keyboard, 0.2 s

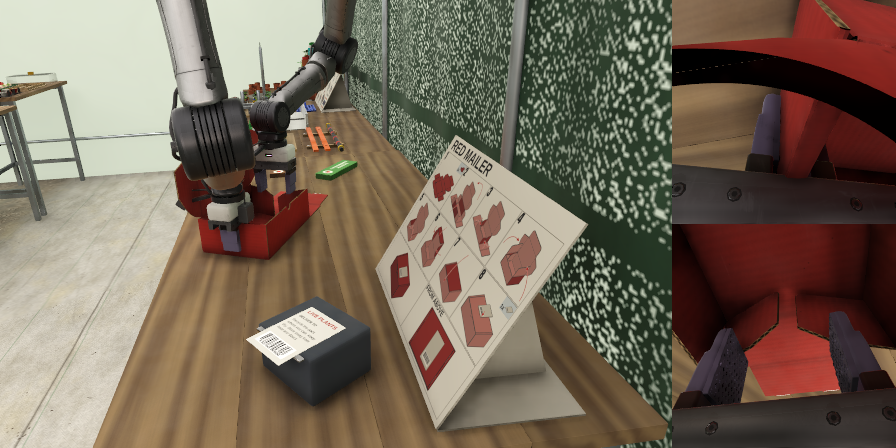R -164 391 1182, 0 100 -1, -95 0 31, 66. L -237 448 975, 0 100 0, 31 0 95, 10. Base. Camera 1277, -2 39 92, 100 4 0

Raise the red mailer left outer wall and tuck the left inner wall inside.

R> a1 r4 z3 L> r2 x1
